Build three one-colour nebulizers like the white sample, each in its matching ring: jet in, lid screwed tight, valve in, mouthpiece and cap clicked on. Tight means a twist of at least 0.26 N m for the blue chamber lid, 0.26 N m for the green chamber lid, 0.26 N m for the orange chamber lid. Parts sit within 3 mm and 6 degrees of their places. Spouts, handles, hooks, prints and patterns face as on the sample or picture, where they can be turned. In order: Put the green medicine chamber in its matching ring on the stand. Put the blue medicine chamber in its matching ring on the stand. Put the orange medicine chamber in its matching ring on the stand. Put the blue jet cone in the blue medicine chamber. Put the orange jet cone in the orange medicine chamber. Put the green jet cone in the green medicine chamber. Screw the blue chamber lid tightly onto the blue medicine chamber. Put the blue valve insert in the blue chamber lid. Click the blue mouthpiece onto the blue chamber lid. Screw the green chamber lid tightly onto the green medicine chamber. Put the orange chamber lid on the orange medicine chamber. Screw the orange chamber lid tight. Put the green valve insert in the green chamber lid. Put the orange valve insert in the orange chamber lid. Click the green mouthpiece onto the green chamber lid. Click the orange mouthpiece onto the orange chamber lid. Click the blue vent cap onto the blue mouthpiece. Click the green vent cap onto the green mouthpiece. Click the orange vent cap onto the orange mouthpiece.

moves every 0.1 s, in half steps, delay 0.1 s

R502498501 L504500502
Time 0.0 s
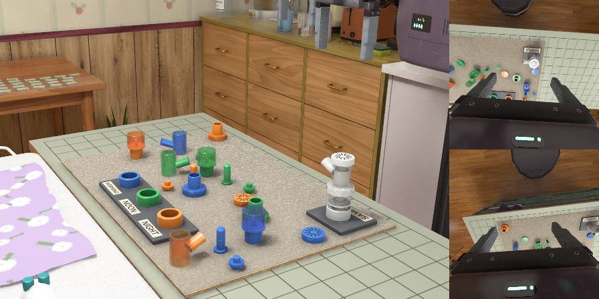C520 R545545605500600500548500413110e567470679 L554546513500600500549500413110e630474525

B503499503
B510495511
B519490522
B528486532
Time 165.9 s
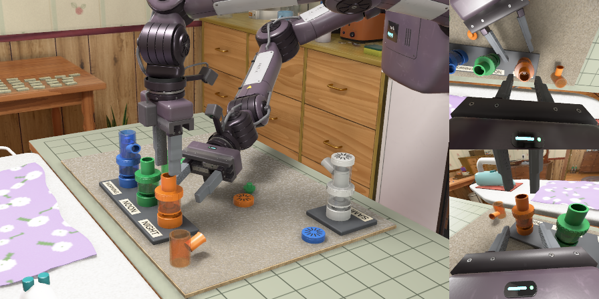C520 R483609501451530418414500552058e537560626 L477593493500600501552500414042e552511490

hold
hold
R498502498 L506506500
R495504490 L506516502
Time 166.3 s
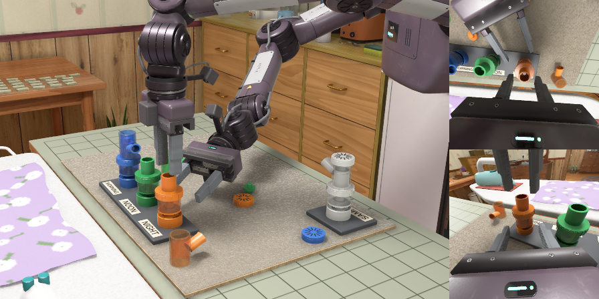C520 R483609501451530418414500552058e537560626 L478593493500600501552500414042e552511490

R491508481 L504528502
R486508475 L504534500
R484506473 L504530500
R486502475 L506520502
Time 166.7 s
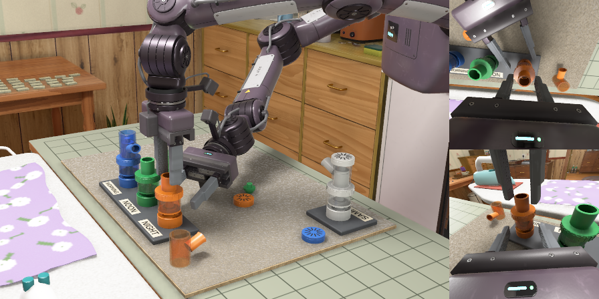C520 R480611497451530418414500552058e538561620 L478599493500600501552500414042e552514490

R491498481
R495496490 L506500502
hold
hold
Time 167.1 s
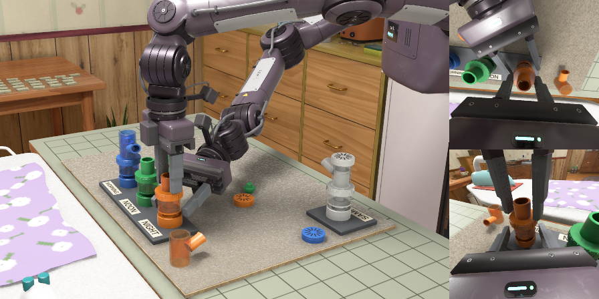C520 R477611492451530418414500552058e539561614 L478602493500600501552500414042e552516489

R502498502498500500479 L504498502498500500479
hold
hold
L506498502
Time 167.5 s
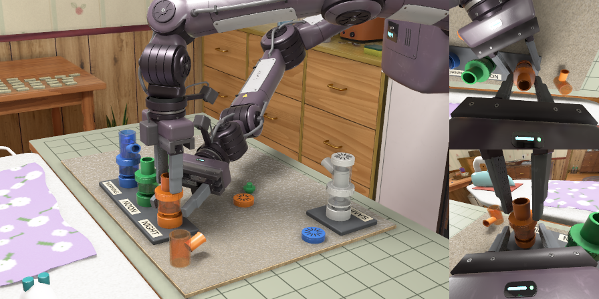C520 R477612492451529418414501552058e539561614 L478602493500600500552500414039e551516490

hold
hold
L506498504500500500494
R502498502500500500494
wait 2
L504502502502514500500
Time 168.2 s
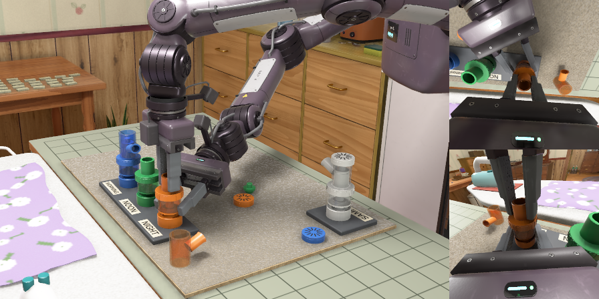C520 R477612492451529418414501552041e539561614 L478602493500600500552499414025e551516490

L504504502502536500500
L504504502500564502500
L504504504500590500500e499486510
L504504504500602500500
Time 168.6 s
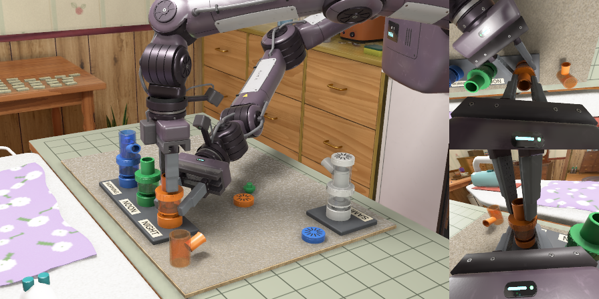C520 R477611492450529418414500552041e540561614 L478602493500600500527500404025e552515489

L504504504500604500500e495504510
L504504504500604500500
L506504502502604500500e496510506
L506504502500604500500e496510506
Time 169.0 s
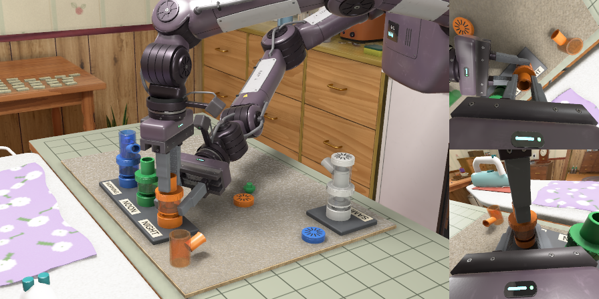C520 R477612492450529418415501552041e540561614 L478602493500600500453500412025e552512490

L506504504500604500500e493512510
L506502504500604498500
L506502504500604498500e493512512
L506502504500604500500
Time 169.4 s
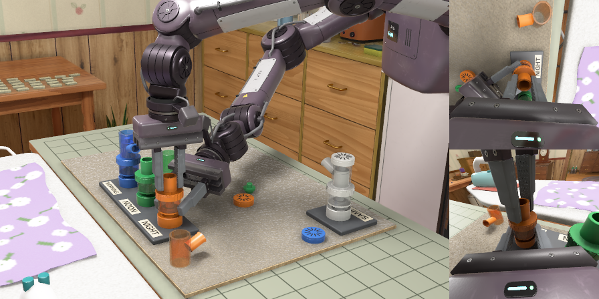C520 R477612492451529418414501552041e539561614 L478602493500600500404500470025e552512490

L506502502500604500500e493510510
L506502502500604498500e493514512
L506502502500604498500e493512514
R502498502 L506502504500604500500e493510512
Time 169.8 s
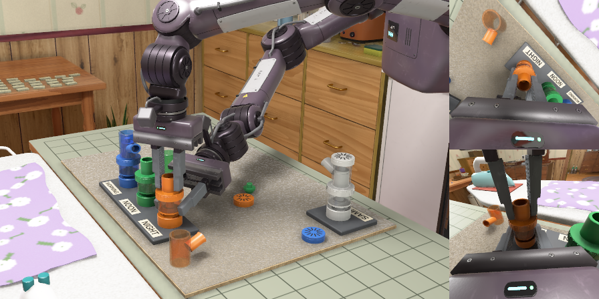C520 R477612492451529418414501552041e540561614 L478602493500600500411500546025e552512490

L506502504500604500500
L506502502500604500500e493508512
L506502502500604500500e493514510
L504502502498604500500e493512512
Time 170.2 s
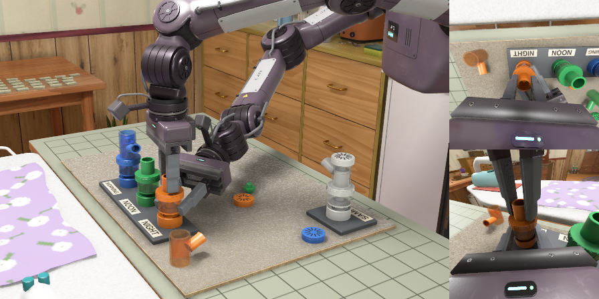C520 R477612492451529418414501552041e540561614 L478602493500600500470500595025e552512490

L504500502498604500500e493510512
L504500502500604500500
L504500502500604500500e495508510
L506500502500602500500e493512512
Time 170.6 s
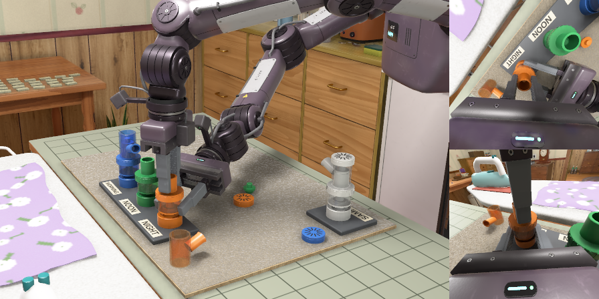C520 R477612492451529418414501552041e540561614 L478602493500600500546500589025e552512490

L504500502500602500500e495510508
L504500502500604500500e495508508
L504500502500598500500
L504500502500578500500
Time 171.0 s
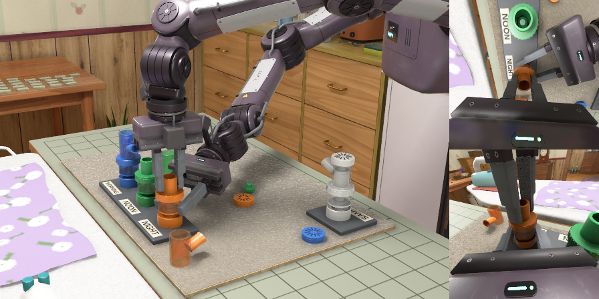C520 R477612492451529418414500552041e539561614 L478602493500600500595500531025e552512490

L504500502500554502500
L504500502500528502500
hold
hold
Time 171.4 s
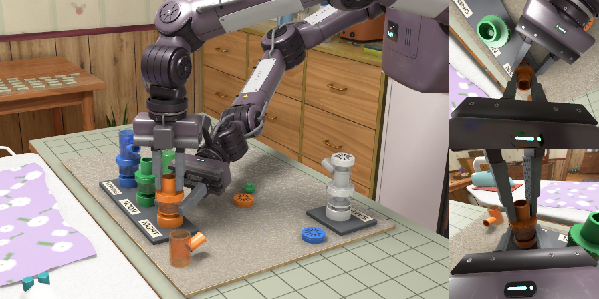C520 R477611492450529418414500552041e540561614 L478602493500600500599500488025e552510491

L504500502500500500510
hold
hold
hold
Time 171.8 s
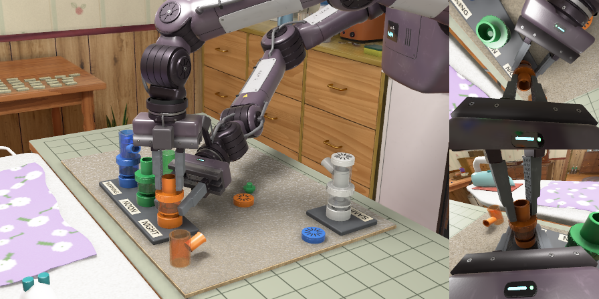C520 R477612492451529418414500552041e540561614 L478602493500600500599500487025e552510491

hold
hold
L504496502500496500500
L504496502500484500500
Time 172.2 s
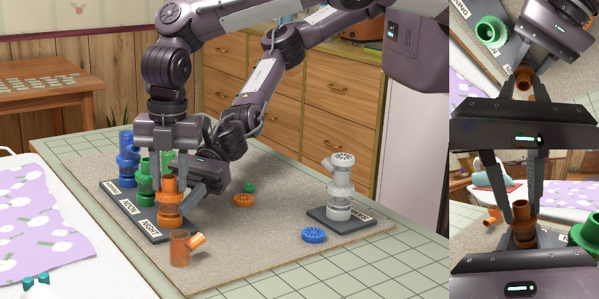C520 R477612492451529418414501552041e539561614 L478603493500600500599500487035e552510491

L504496502500466500500
L504498502500436500500
L504498502500410500500
L504498502498400500500
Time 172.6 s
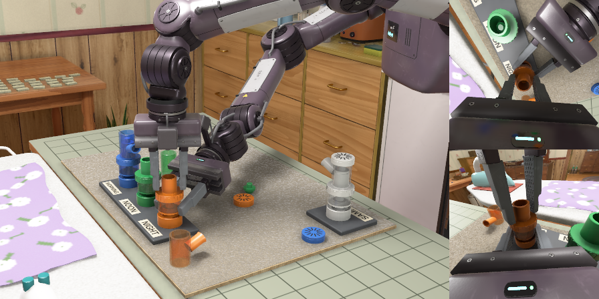C520 R477612492451529418414501552041e539561614 L478602493500600500599500515035e552511490

L504498502498396500500
L504498502500396500500
L506498500500396500500
L506498502500396500500e495512508
